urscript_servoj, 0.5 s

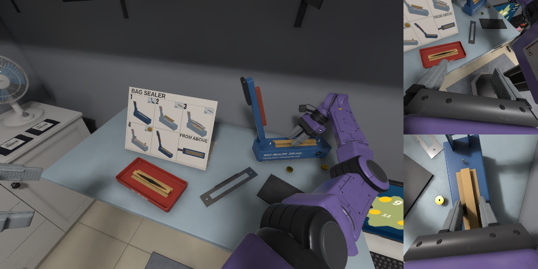R joints -49 68 -107 51 45 134 -153, 224 -751 931, 33 38 -87, 76 -65 0, 36. L joints 116 48 82 98 129 83 -81, 449 47 1167, -22 -75 -62, -97 26 3, 94. Torso joints 723. Base. Camera 110 -60 1451, 54 -53 -65, -71 -71 0
servoj([-0.8615, 1.1923, -1.8655, 0.8840, 0.7799, 2.3462, -2.6789]) # right
rq_move(158) # right
servoj([2.0258, 0.8356, 1.4384, 1.7171, 2.2465, 1.4488, -1.4220]) # left
rq_move(0) # left
set_torso([0.723])
set_base([0.000, 0.000, 0.0000])

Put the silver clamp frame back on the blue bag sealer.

servoj([-0.9397, 1.1818, -1.7535, 0.9637, 0.7335, 2.4347, -2.6831]) # right
servoj([2.0257, 0.8368, 1.4384, 1.7179, 2.2465, 1.4491, -1.4225]) # left
